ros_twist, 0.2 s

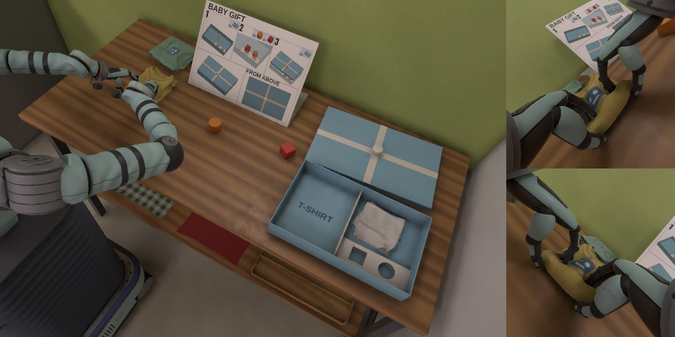R 603 -30 18, 13 24 -96, 97 19 17, 30, tips 13 18 105, 18 60 106, 4 60 105. L 603 53 17, 10 -25 -96, -93 32 -18, 31, tips 13 -17 105, 18 -60 105, 3 -61 105. Base. Camera -67 -749 994, 51 22 -83, 48 -88 7

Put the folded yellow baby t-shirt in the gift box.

right_twist: {linear: {x: 0.012, y: 0.006, z: 0.003}, angular: {x: 0.00, y: 0.00, z: 0.00}}
right_gripper: {position: 0.021}
right_thumb: {thumb_x: 0.000, thumb_y: 0.013, thumb_z: -0.001}
right_index: {index_x: 0.000, index_y: -0.020, index_z: 0.000}
right_middle: {middle_x: 0.000, middle_y: -0.014, middle_z: -0.001}
left_twist: {linear: {x: 0.020, y: -0.007, z: 0.001}, angular: {x: 0.00, y: 0.00, z: 0.00}}
left_gripper: {position: 0.022}
left_thumb: {thumb_x: 0.001, thumb_y: -0.012, thumb_z: 0.000}
left_index: {index_x: 0.000, index_y: 0.015, index_z: 0.000}
left_middle: {middle_x: 0.000, middle_y: 0.015, middle_z: -0.001}
cmd_vel: {linear: {x: 0.000, y: 0.000}, angular: {z: 0.00}}
